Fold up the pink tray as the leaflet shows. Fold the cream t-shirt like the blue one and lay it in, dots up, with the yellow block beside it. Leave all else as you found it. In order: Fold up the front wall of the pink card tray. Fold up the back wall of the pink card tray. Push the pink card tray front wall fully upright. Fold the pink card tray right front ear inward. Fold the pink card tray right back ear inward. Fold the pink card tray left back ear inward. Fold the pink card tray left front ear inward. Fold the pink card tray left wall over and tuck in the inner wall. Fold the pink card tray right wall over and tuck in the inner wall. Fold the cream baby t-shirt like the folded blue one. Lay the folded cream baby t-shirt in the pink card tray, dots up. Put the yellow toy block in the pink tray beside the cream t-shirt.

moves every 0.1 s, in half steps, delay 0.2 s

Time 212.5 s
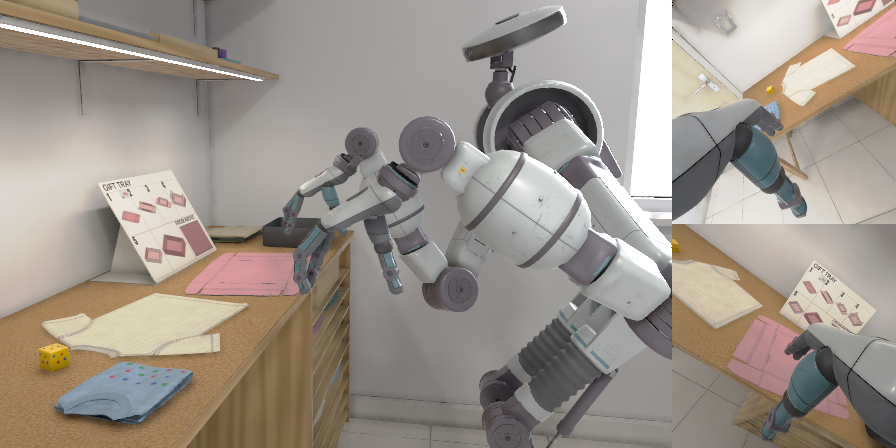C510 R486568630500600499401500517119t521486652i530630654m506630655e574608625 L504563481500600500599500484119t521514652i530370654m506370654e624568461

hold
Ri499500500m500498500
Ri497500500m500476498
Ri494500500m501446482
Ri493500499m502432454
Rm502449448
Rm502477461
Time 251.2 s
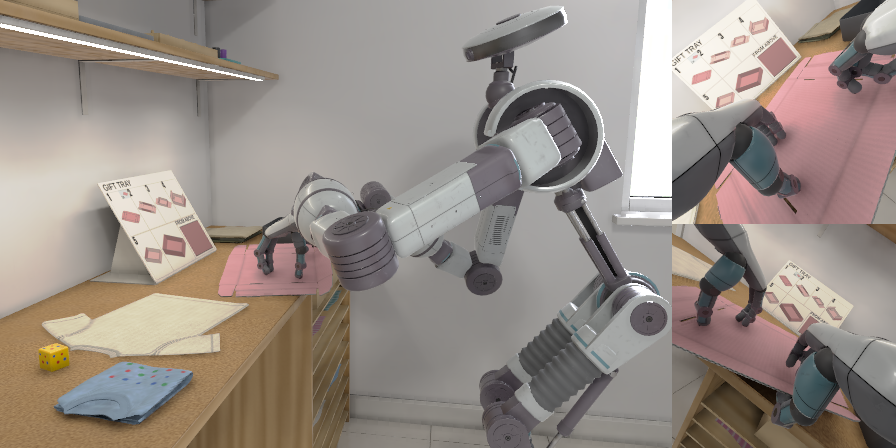C510 R482597684468595500405468500025t522526634i525589635m508555593e616619712 L463599642498600502588503453073t522488654i529393654m506397654e509558515

R479498497501502492500 Li502509500
R481498495 Lt499501499i502510500
R485498497501500494500t504505498 Li503511500
hold
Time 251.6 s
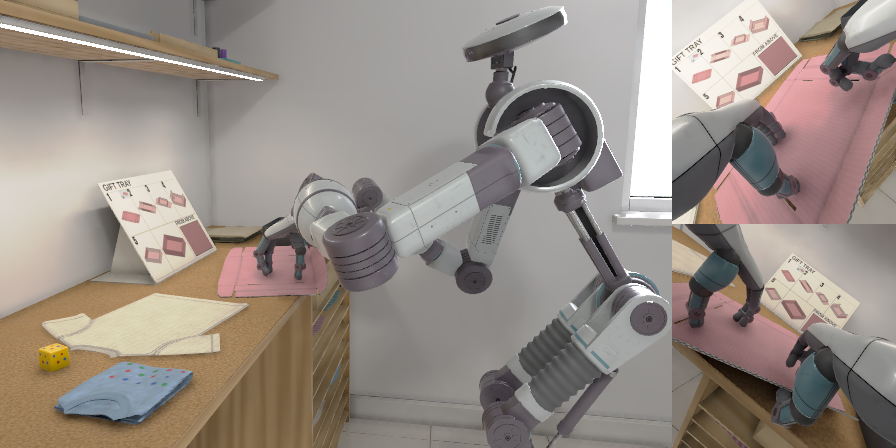C510 R478597684473596500404473499024t523527633i525589635m508555593e607618713 L463599641498600502589503454073t520488654i529393655m506397654e509558514

Li502510500
R496498495499502498500 Lt501500500i502510500
Lt502500500
Lt502499500
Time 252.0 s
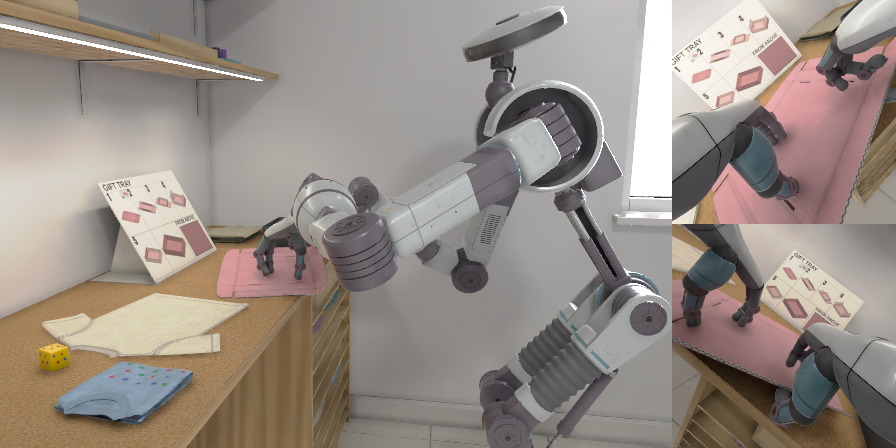C510 R478597684475597500403475499024t524527633i525589635m508555593e606618713 L463599641498600501588503454072t520489653i530395654m506397654e509558515

Rt502506497
Lt503499500i500508500
R500500497
R506504498 Lt503498501
R512508498 Lt503498501
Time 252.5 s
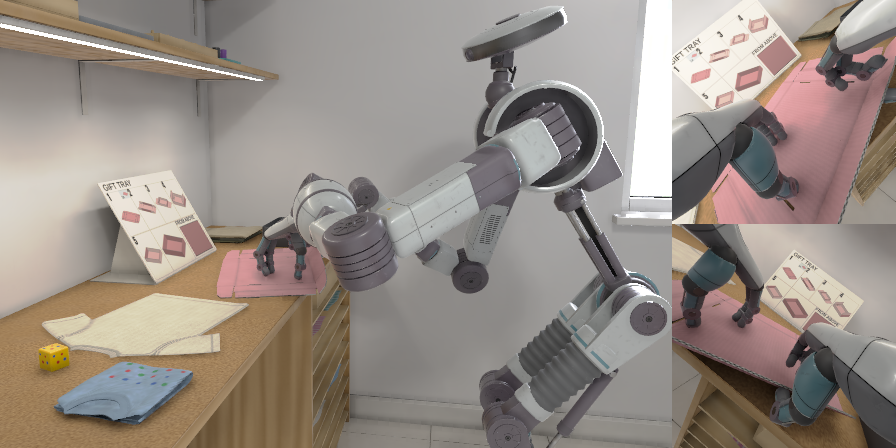C510 R478597684475597500403475499024t524527633i525589635m508555593e606618713 L463600641498600501588502453071t520489653i531397654m506397654e509558515

R514512499t502505498
R517514499
R516512500t501504499 Li500506500
R511508501t500503499
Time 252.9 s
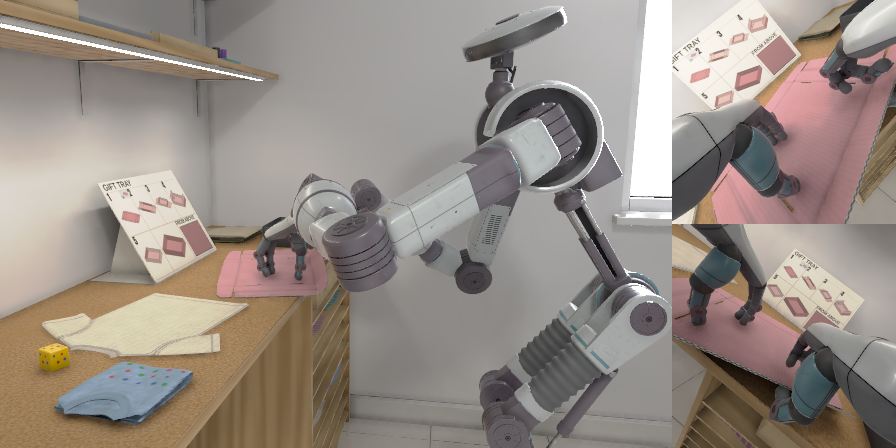C510 R480600683475597500403475499022t526529632i525589635m508555593e611619713 L463600641499600501588502453069t522487653i531399655m506397654e509558515

R507506499t499502500 Li499502500
R503504500t499501500
Li499500500
R500500500t499500500 Lt501501500i500499500
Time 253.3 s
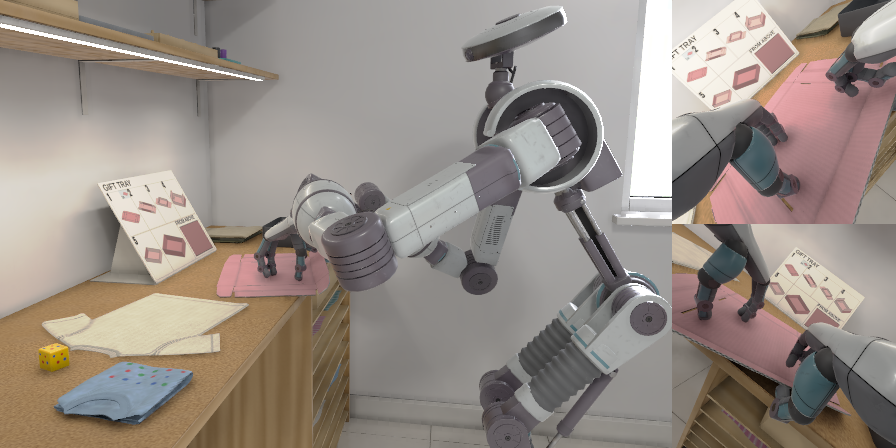C510 R483602683475597500403475500021t526531632i525589635m508555593e614619713 L463601641500600500588500453067t522486653i530401655m506397654e509558515

Rt499500500 Li500498500
Rt499499500 L502504499
Rt499499500 L502494499t501502500i500497500
L499486508
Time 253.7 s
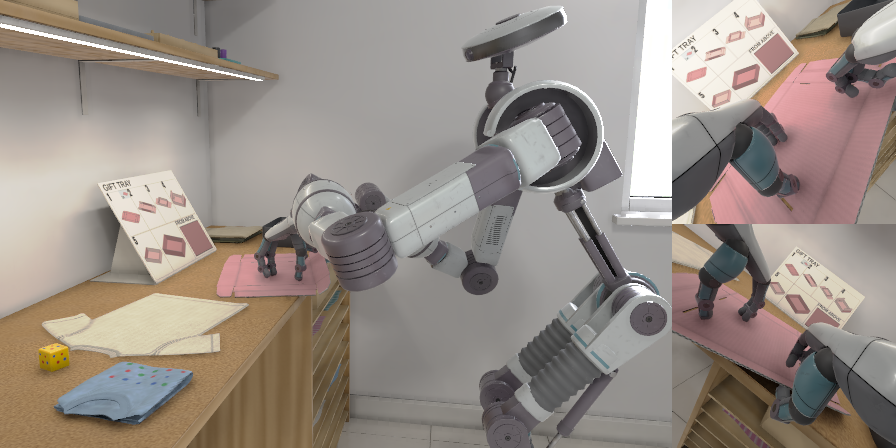C510 R483602683475597500403475500022t525530633i525589635m508555593e614619712 L464601641500600500588500452067t522486653i530401655m506396654e509558515

L496484527i500497500
Rt500499500 L494488543498502501500t499500500i500498500
L492496553e479498551
L492500550e481498549
